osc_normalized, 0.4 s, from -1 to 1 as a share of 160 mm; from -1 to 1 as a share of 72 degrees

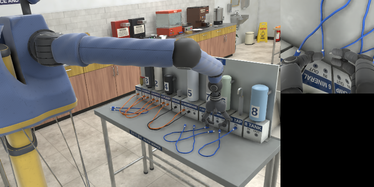R 833 -522 57, 10 2 -99, -55 84 -4, 21, tips 0 -23 159, 15 21 160, -15 22 160. Camera -225 -1323 788, 52 77 -36, 81 -59 -8

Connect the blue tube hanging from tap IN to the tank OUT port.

[0.014, -0.075, -0.036, -0.016, 0.022, 0.310, 0.72, 0.000, 0.000, 0.000, 0.000, 0.000, 0.000, 0.000, 0.000, 0.000]
